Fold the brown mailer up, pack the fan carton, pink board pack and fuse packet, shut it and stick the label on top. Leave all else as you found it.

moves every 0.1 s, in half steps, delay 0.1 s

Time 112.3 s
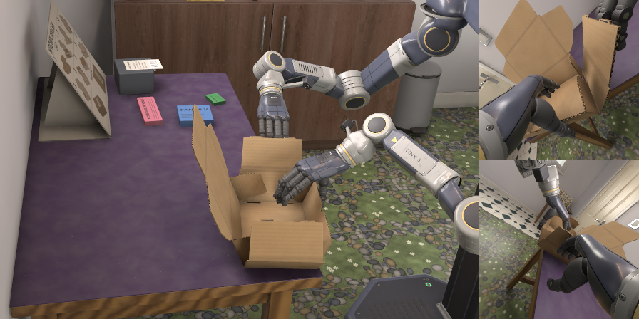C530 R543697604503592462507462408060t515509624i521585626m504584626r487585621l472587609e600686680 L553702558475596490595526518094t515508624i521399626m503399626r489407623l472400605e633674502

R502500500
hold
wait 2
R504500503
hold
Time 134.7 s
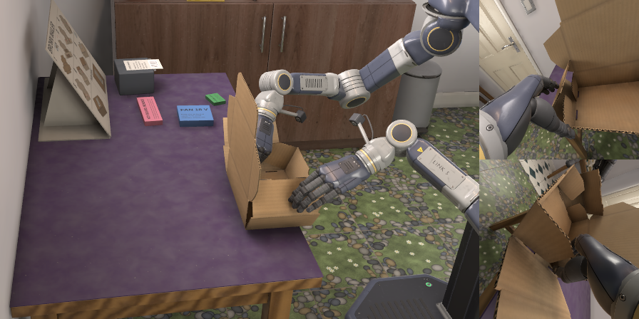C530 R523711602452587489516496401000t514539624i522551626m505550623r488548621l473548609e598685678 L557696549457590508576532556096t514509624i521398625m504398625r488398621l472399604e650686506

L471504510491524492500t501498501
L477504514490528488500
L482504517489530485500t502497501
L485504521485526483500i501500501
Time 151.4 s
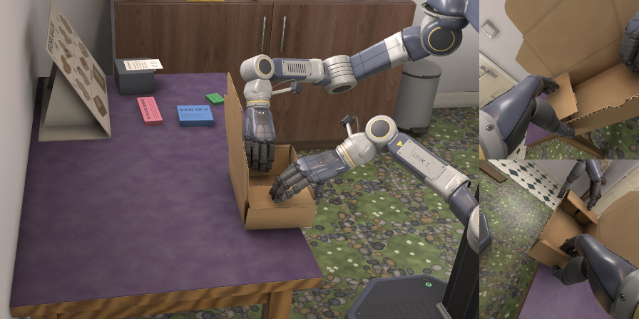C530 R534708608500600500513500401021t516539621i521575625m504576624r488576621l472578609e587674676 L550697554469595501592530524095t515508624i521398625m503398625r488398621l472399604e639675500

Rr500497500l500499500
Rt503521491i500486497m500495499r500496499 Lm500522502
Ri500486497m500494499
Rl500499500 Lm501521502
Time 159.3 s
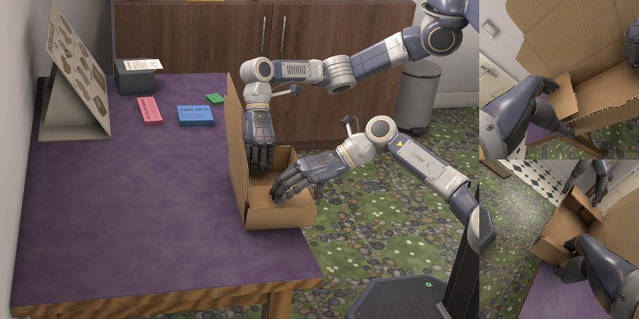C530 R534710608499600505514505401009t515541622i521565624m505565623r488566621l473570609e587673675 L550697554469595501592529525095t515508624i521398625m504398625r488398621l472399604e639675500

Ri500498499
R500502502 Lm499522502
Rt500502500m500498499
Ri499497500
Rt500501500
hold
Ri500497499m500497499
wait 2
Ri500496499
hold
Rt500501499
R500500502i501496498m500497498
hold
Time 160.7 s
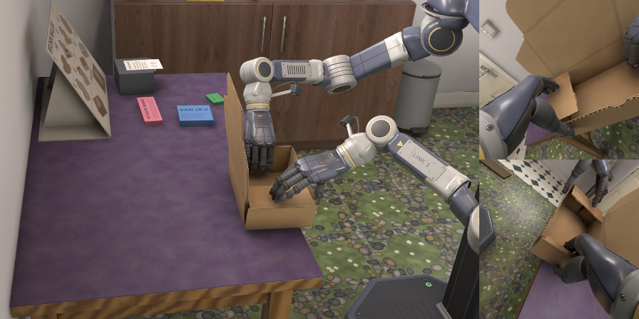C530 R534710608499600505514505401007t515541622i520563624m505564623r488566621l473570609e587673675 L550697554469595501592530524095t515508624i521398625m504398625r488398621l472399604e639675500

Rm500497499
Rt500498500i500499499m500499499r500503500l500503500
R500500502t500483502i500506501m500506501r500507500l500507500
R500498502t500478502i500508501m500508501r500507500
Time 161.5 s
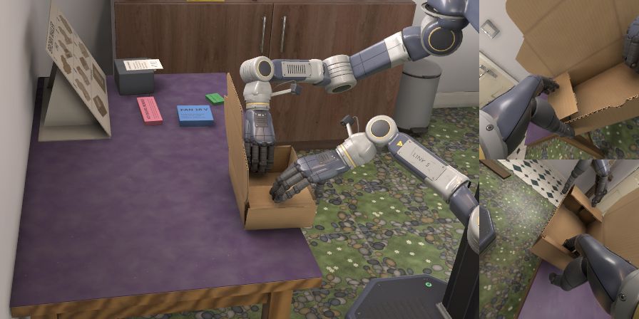C530 R534710609499600505514505401038t515521624i521573625m504574625r488573622l472576609e587673676 L550697554469595501592530524095t515508624i521398625m504398625r488398621l472399604e639675500

hold
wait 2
R493474496496502499500t500505500i500496500m500495500r500494500l500496500
R488448491490502500500
R489438492486500499500i500496500m500495500l500496500
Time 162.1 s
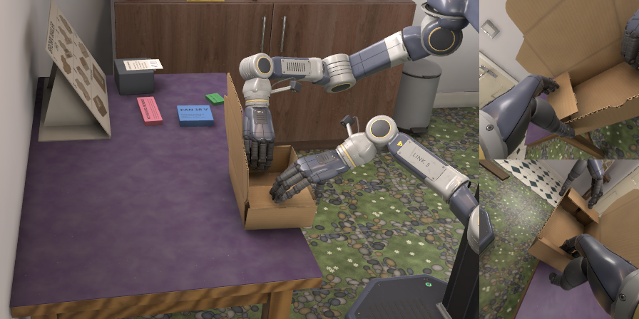C530 R533706608500600503513503401033t515523624i521571625m504571625r488570622l472574609e586673676 L550697554469595501592530524095t515508624i521398625m504398625r488398621l472399604e639675500

R493440492482500496500t500503500i500499500m500499500l500497500e491482506
R498446489480500496500t501512498i500494499m500497499 Lm500523501
R501458484482500498500t500502500i500499500m500499500
R503476476488500498500t501508498i500494499m500496499 L504524499
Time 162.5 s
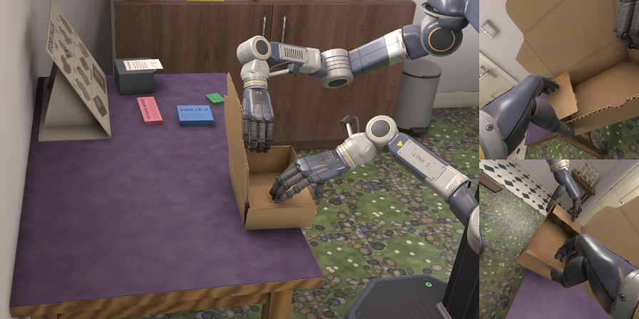C530 R532693606501599489513489401020t515531623i521566625m504567625r488568622l472570609e584669676 L550697554469595501592530524095t515508624i521398625m504398625r488398621l472399604e639675500

R504492472t499494501i500501500m499500500 L506520499
R505506477 L506520499
R503518484i500503501m500502501 Lm500522501
R504524493
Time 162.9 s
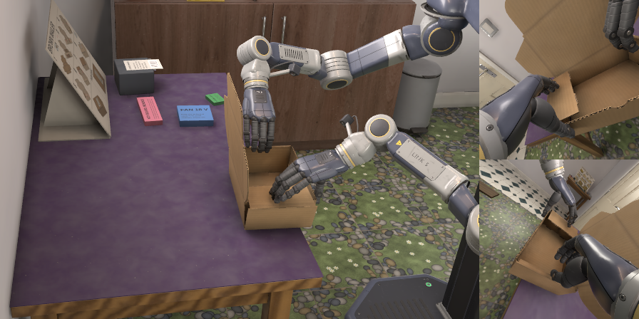C530 R533692601502599486513486402024t515528624i521566625m504567625r488568622l472570609e584670674 L550697554471596501593528525094t515508624i521398625m504399625r488398621l472399604e638675500

R502524498
R500528500t500497501 Lm499522501
R500528502t500495501
R499522504t500492502
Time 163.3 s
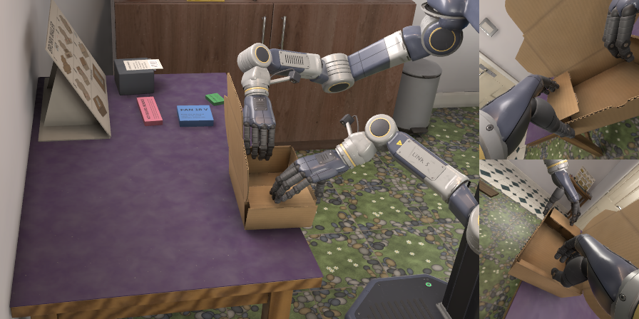C530 R533697599502599486513486402020t515533623i521567625m504567626r488568622l472570609e585672673 L550697554471596501593528525095t515508624i521398625m505398625r488398621l472399604e638675500

Rt500489502
Rt500487503 Lm498522501
Rt500486502
R500508508t500485502
R502492511t500484502
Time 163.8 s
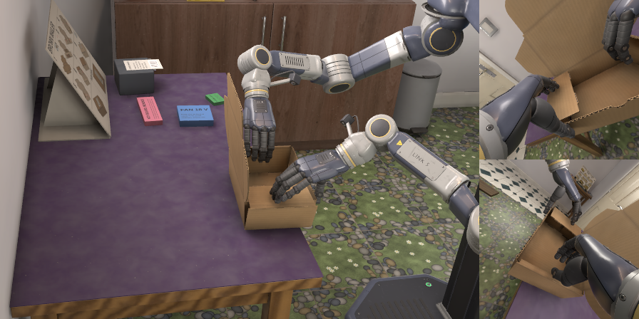C530 R533697599502599486513486402020t515533623i521567625m504567626r488568622l472570609e585672673 L550697554471596502593528524095t515508624i521398625m505398625r488398621l472399604e638675500

R503474515500502500500t501483502
R501468525t501483502 Lm498521501
R499480533
R497504532506500499500t500486501 Lm498520501
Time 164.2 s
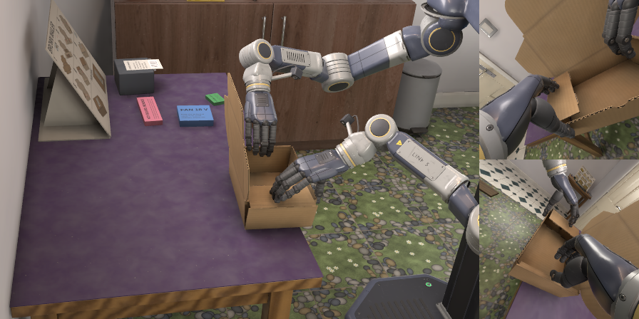C530 R534693601502599486513486402025t516527624i521567625m504567626r488568622l472570609e585671674 L550697555471596502593528524094t515508624i521398625m504399625r488398621l472399604e638675500

R497526526512500501500t499498500
R498542512518500502500t499508499e499496504
R500550502520500504500t499510499e498498500
R500532498512500502500t500508499 Lm500520501
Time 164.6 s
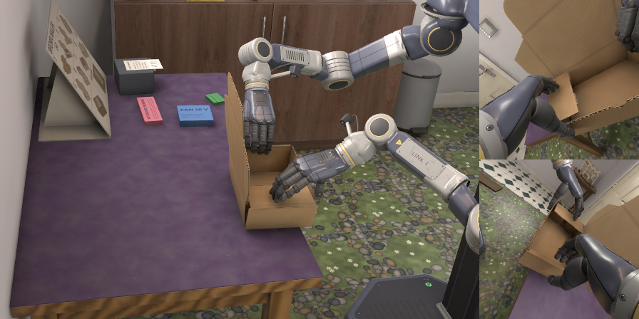C530 R533697607501600494513494401034t515518625i521567625m504567626r488568622l472570609e585671676 L550697555471596501593528524094t515508624i521398625m503399625r488398621l472399604e638675500

R500512500504500501500 Lm500519501
hold
hold
hold
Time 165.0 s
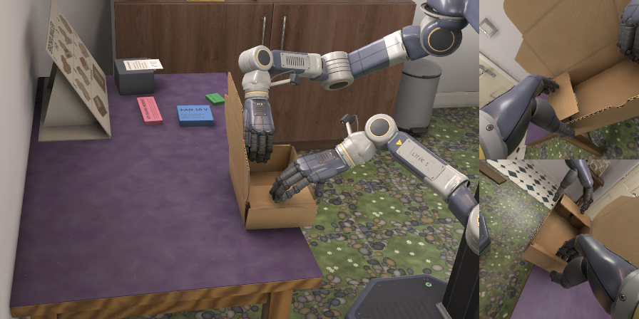C530 R533702607500600500513500401027t515526624i521567625m504567626r488568622l472570609e585671676 L550697554471596501593528524094t515508624i521398625m504399625r488398621l472399604e638675500

hold
R503498496
hold
Lm500518501
hold
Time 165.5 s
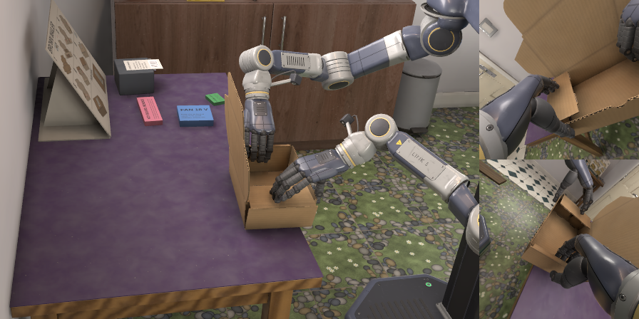C530 R533702607500600500513500401026t515526624i521567625m504567626r488568622l472570609e585671676 L550697554471596501593528524094t515508624i521398625m504399625r488398621l472399604e638675500

hold
hold
R506512499t500504500i500495500m500495500r500494500l500495500 Lm499517502
R512524501
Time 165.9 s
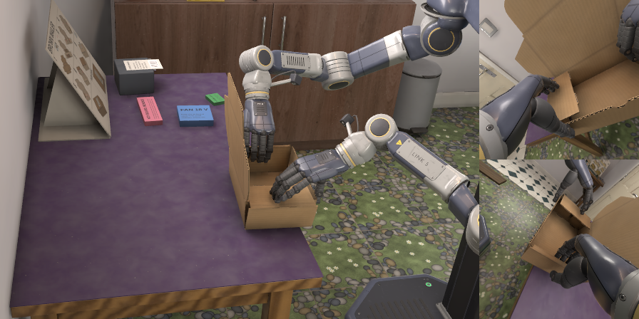C530 R533702606500600500513500401026t515526624i521567625m504567626r488567622l472570609e585671676 L550697554471596501593528525094t515508624i521398625m505399625r488398621l472399604e638675500

R510524502t500504500i500495500m500494500r500494500l500494500 Lm498517502
R504518503t500504500i500494500m500494500r500494500l500494500
R500510500i500495500m500494500r500494500l500494500
Rt500504500i500494500m500494500r500494500l500494500
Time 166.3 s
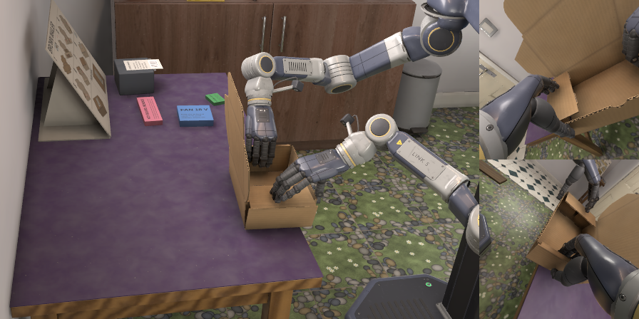C530 R535706607500600500513500401013t515532624i521560626m504559626r488559622l472562610e587674676 L551697555471596501593528525095t515508624i521398625m504398625r488398621l472399604e638675500

Rt500504500i500494500m500494500r500494499l500494500
R500500500t500499500i500494500m500499499r500499499l500494500
R500504500t500506498i500497498m500498498r500498499l500494500
R500506502t501518494i499492496m500495497r500497499l501498499 Lm499517501
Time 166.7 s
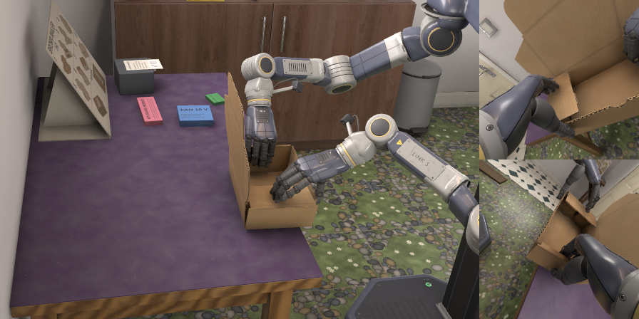C530 R535707607500600500513500401008t515532625i521554626m504556626r487556622l472555610e587674676 L551697555471596501593528524095t515508624i521398625m504398625r488398621l472399604e638675500

R500508502t503529488i499488493m500492496r501497499l501497499
R500510502t504531486i499486493m500492496r501496498
R500514500i499486494r501495498
R500520500m501492497r500496498
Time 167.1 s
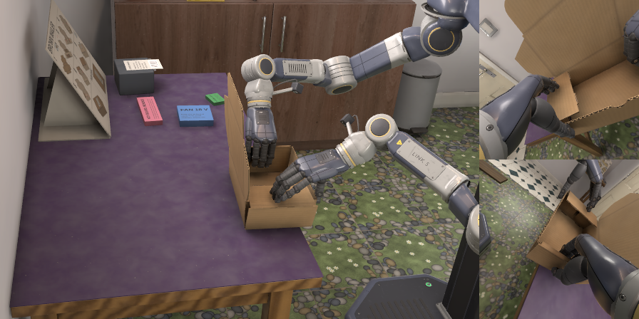C530 R535708607499600499513500401004t515535624i521553624m503554624r488555622l472555610e588674676 L551697555471596501593528524095t515508624i521398625m504398625r488398621l472399604e638675500

R500524500t503529487l502496499
R500528500i499485494l501496499
hold
hold
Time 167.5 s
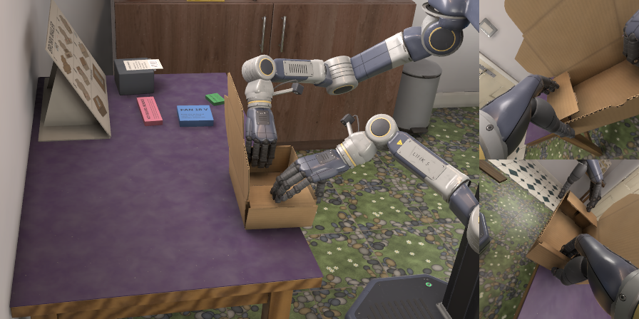C530 R535708607499600499514499401004t516535624i523552625m504554625r487554621l472554610e588675676 L551697555471596502593528524095t515508624i521398625m504398625r488398621l472399604e638675500

L516492499t500495501i500506501m500513501r500504500l500503502
L529464500t500487500i500514500m500515500r500512500l500509504
L524448491506504489500m500511499r500512500l500509504e498472481
L516446481511510488500t500490500i500510500r500512500l500508503e508466473
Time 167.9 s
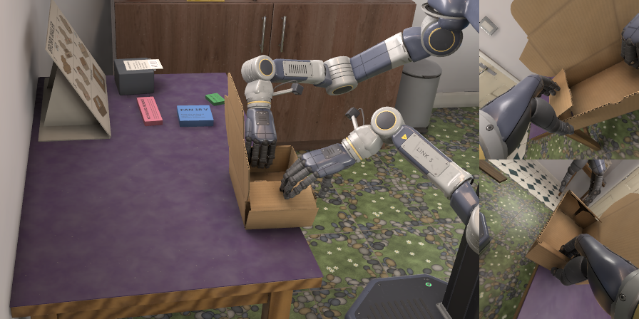C530 R535708606499600499513499401004t516534624i524552625m504553624r487554621l472553610e588675676 L555692555475597503594524525074t515499625i521409626m504411626r488406622l472405607e638674500

L505452466515518485500t500495500m500503500r500505500l500507502e521468468
R502526502 L497462456520522484500t500495500r500504500e529470467
L492466451522524482500t500488500i500505500m500503500
L494472450522526482500t500499500i500501500m500501500
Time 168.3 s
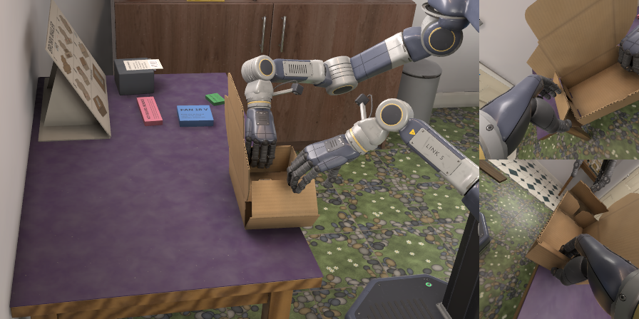C530 R535708606499600499513499401004t516534624i524552625m504553624r487554621l472553610e588675676 L556683547487598517598511514060t515491624i521415626m504415625r488414622l472413609e641667493

L501482447522528492500
L510494445520530504500
L514504442516530512500
L517512440516530513500
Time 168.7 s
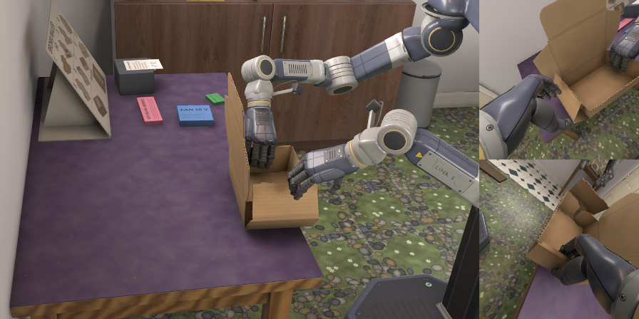C530 R535708606499600499513499401004t516534624i524552625m504553624r487554621l472553610e588675676 L557679536496594533600507493059t515490625i521416626m504416625r488415622l472413609e649667490

L517518440517530516500
L518522443517530516500
L517534448515528517500
L514546454516528520500e512528519
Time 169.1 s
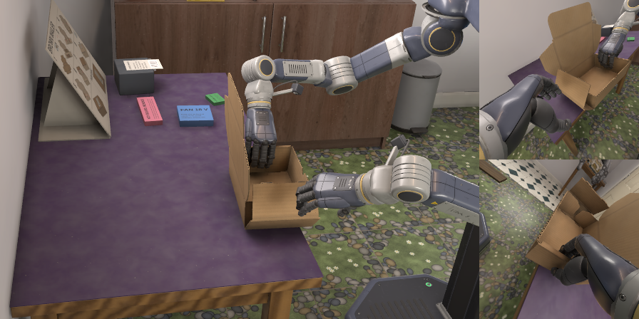C530 R535708606499600499513499401004t516534624i524552625m504553624r487554621l472553610e588675676 L561683523493588546594521473059t515491625i521416626m504416625r488415622l472413609e658675493

L512558462516528520500
L510564470516526520500
L504556489514526521500
L494542507512528521500
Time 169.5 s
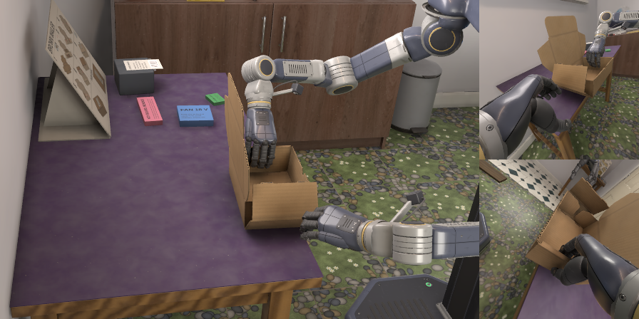C530 R535708606499600499513500401004t516534624i524552625m504553624r487554621l472553610e588674676 L564695516491580559583539459059t515491625i521416626m504416625r488415622l472413609e659681498

L484520525508528522500
L478502538505528524500
L475490542501528525500
L471486541499528524500
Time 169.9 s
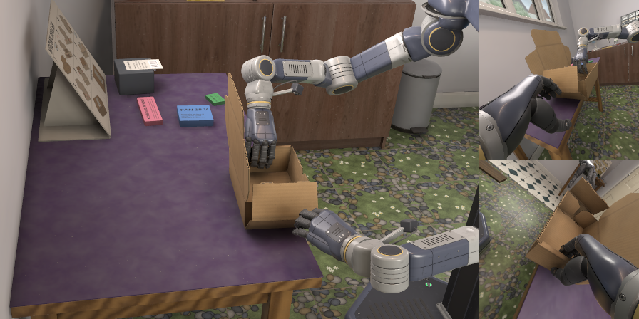C530 R535708606499600499513500401004t516534624i524552625m504553624r487554621l472553610e588674676 L560698522491575566564555446059t515491625i521416626m504416625r488415622l472413609e651682501

L469488539499526524500
L470492535497526526500
L471496531497526526500
L471500529495526525500
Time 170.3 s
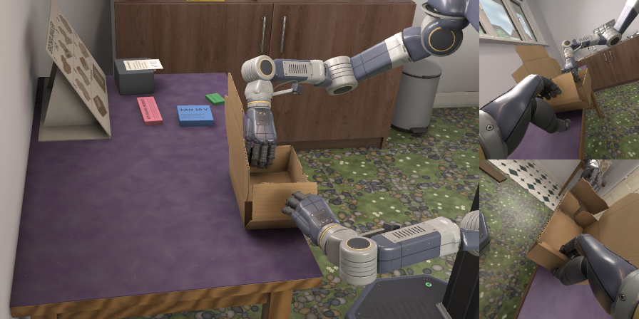C530 R535708606499600499513500401004t516534624i524552625m504553624r487554621l472553610e588675676 L554696529490574566540564435059t515491625i521416626m504416625r488415622l472413609e639678502

L473502531495524525500
L476502538494522521500e457472511
L480504547488514510500
L485504552480504500500i501499500
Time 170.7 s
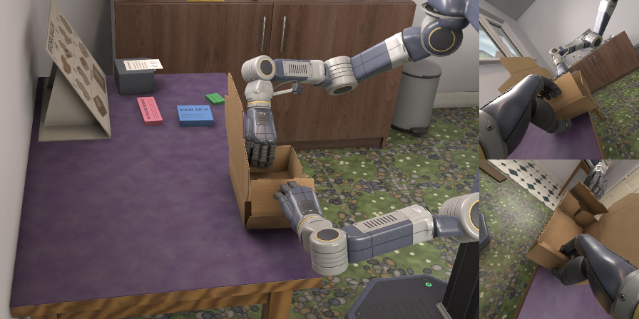C530 R535708606499600499513499401004t516534624i524552625m504553624r487554621l472553610e588675676 L549696537489575565517566427059t515491625i521416626m504416625r488415622l472413609e628672505

L488504559470500496500
L490502559465500493500
L490502559467500493500
L490504555473500494500
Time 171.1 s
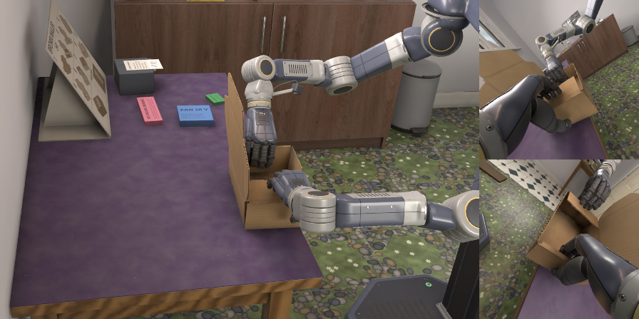C530 R535708606499600499513499401004t516534624i524552625m504553624r487554621l472553610e588675676 L546697548492588547518547414060t515491625i521415626m504416625r488415622l472413609e627672505

L493502533484500497500
L498500512494500499500
hold
hold
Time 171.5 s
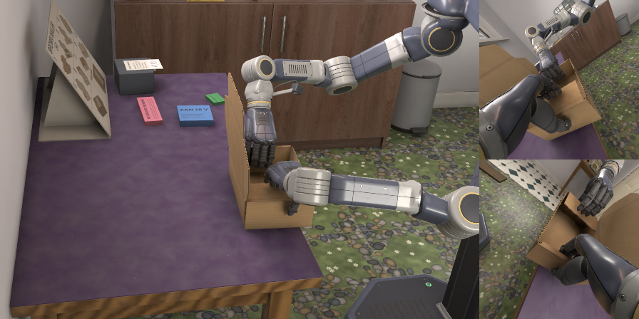C530 R535708606499600499513499401004t516534624i524552625m504553624r487554621l472553610e588675676 L545698554494593537519538409060t515491625i522415626m504416625r488415622l472413609e625670506

Lm501500501
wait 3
L502502502
hold
Lm500500499
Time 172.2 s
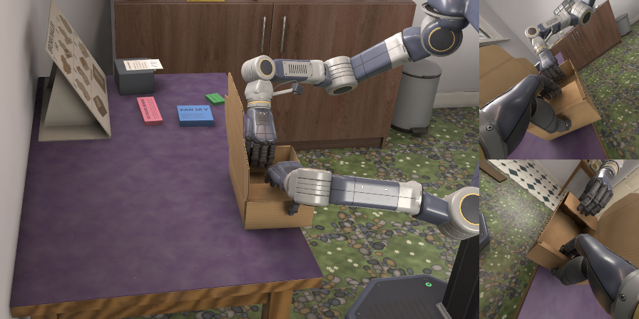C530 R535708606499600499513499401004t516534624i524552625m504553624r487554621l472553610e588675676 L546698554494592538519538409060t515491625i522415626m505415626r488415622l472413609e625671506

hold
L496510501492500498500t500496500i499504500m500505500r500505500l500504500
L489528502477500495500e482480500
L487536501469502493500t500496500i500504500m499501500r500505500l500504500e478472499
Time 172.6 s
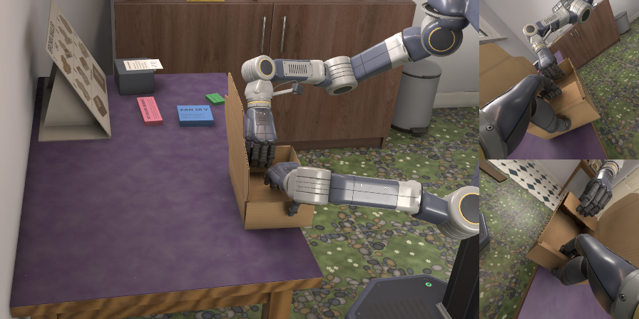C530 R535708606499600499513499401004t516534624i524552625m504553624r487554621l472553610e588675676 L545699554495594534519534408056t515489625i521417626m505417625r488418622l472416610e625670506

L494532499471502494500t500496500i500505500m499498500r500505500l500504500
L498528498473500494500t500496500i500500499r500505500l500504500
L500524498473500494500t500496500i500499500m500499500r500499500l500504500
L500524498473500494500t500496500r500498500l500504500
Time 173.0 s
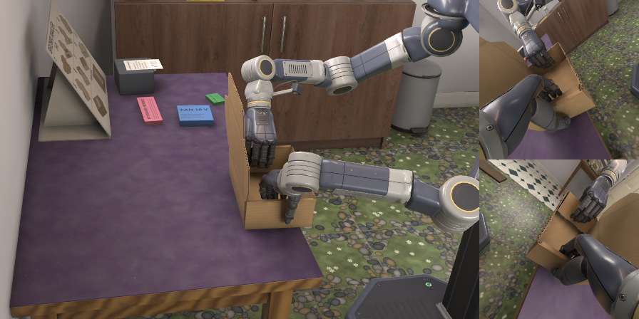C530 R535708606499600499513499401004t516534624i524552625m504553624r487554621l472553610e588675676 L544706553499599512519512403051t515484625i521420625m504416625r488423621l472421610e621666506

L500522498475500495500t500496500l500504500
L501518496478500495500t500496500l500504500
L501510496486500497500t500496500l500504500
L501504494t500496500l500504500
